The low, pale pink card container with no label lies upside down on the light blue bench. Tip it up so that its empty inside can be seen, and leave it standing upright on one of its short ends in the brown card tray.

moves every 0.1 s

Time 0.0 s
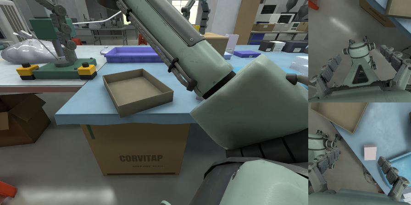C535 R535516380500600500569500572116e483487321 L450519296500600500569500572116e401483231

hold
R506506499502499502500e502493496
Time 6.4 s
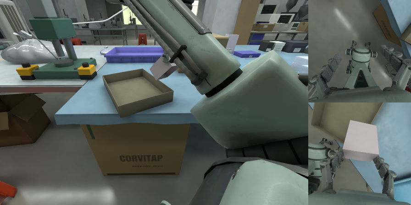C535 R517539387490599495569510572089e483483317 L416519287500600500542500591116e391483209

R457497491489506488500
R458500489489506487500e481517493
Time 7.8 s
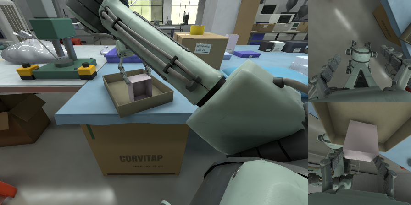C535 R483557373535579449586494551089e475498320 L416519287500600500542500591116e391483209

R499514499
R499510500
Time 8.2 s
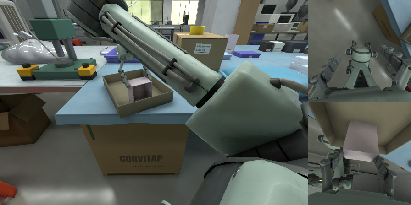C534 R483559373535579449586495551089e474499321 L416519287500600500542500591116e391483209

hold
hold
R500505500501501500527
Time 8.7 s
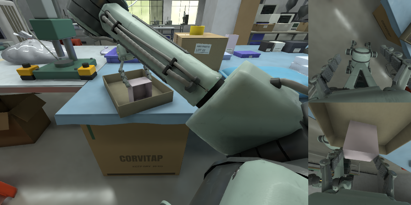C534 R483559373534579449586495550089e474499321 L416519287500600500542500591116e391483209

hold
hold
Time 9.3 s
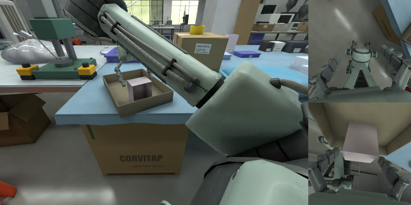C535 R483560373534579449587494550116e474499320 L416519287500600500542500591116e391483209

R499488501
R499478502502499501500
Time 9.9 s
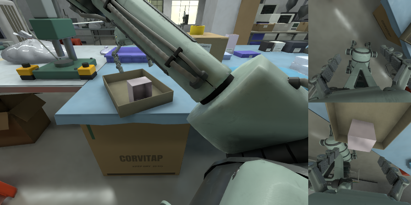C535 R482546373528587459587495550116e475488313 L416519287500600500542500591116e391483209

R500471500512500507500e504473475
R500475500510500506500
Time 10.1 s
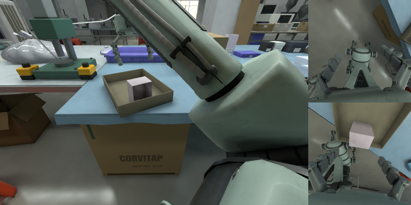C535 R482538373521593469587496549116e476481307 L416519287500600500542500591116e391483209

R500479500508500506500
R500483500507500504500
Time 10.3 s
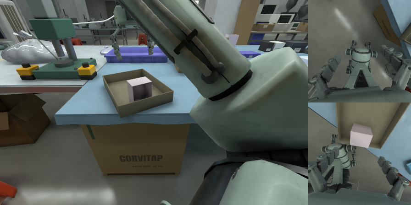C535 R482534373518595474587497549116e477478303 L416519287500600500542500591116e391483209

R500490500504500502500
hold
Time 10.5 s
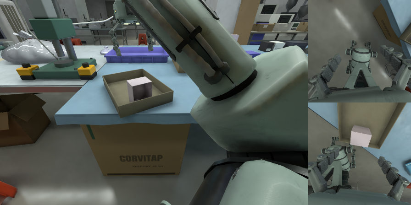C535 R482531373515597479587497549116e477476301 L416519287500600500542500591116e391483209

hold
hold
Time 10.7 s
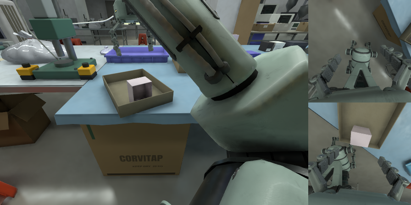C535 R482531373515597479587497549116e477476301 L416519287500600500542500591116e391483209

hold
hold
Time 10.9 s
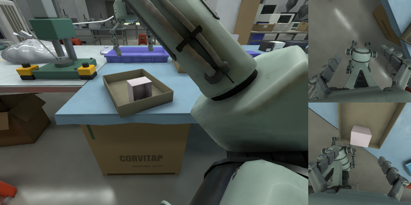C535 R482531373515597479587497549116e477476301 L416519287500600500542500591116e391483209

R500500500
hold
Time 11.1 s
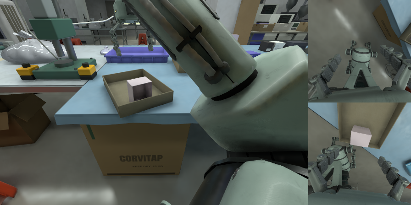C535 R482531373515597479587497549116e477476301 L416519287500600500542500591116e391483209

hold
hold
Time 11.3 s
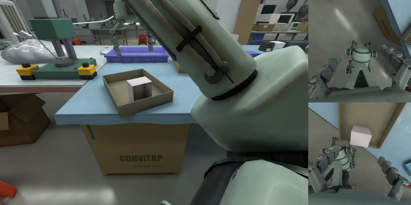C535 R482531373515597479587497549116e477476301 L416519287500600500542500591116e391483209

done
